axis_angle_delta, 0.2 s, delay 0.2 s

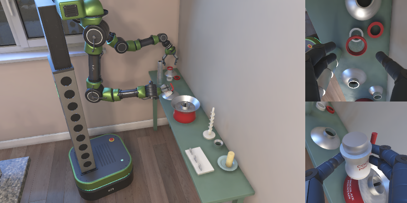R 495 -227 897, 89 36 -29, 46 -57 68, 39, tips 0 -27 144, 12 30 146, -12 28 146. L 747 142 880, 0 0 -100, 87 -50 0, 73, tips 0 45 146, 12 -44 147, -12 -44 147. Base. Camera -201 -1447 1806, 36 73 -58, 89 -45 -1

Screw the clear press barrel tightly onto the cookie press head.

right position: -0.4 7.4 -6.4; rotation: -0.42 -0.41 0.81 18.3; gripper: 2.4; thumb: 0.0 3.1 -1.3; index: 0.0 -2.8 -0.9; middle: 0.0 -2.7 -0.9
left position: 0.0 0.0 0.0; gripper: 7.3; thumb: 0.0 0.1 0.0; index: 0.0 -0.1 0.0; middle: 0.0 -0.1 0.0
